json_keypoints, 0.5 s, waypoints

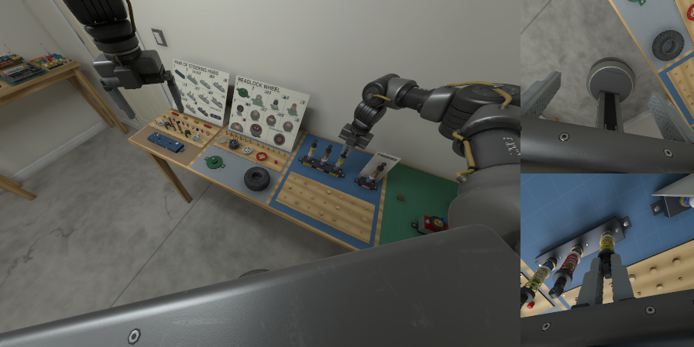R 561 -493 147, 0 0 -100, -79 -61 0, 12. L 550 167 460, 0 0 -100, 0 -100 0, 110. Base. Camera 122 -16 723, 57 -11 -82, -20 -98 0
{"right": {"points": [561.3, -493.2, 267.1, 573.6, -483.8, 147.1, 548.6, -503.1, 147.1]}, "left": {"points": [550.1, 167.3, 579.6, 549.8, 102.4, 459.5, 549.9, 232.4, 459.7]}, "base": [0.0, 0.0, 0.000]}

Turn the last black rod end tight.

{"right": {"points": [562.9, -491.9, 267.7, 574.4, -498.4, 147.7, 550.0, -485.6, 147.8]}, "left": {"points": [549.9, 168.4, 579.6, 549.7, 103.4, 459.6, 549.7, 233.4, 459.6]}}
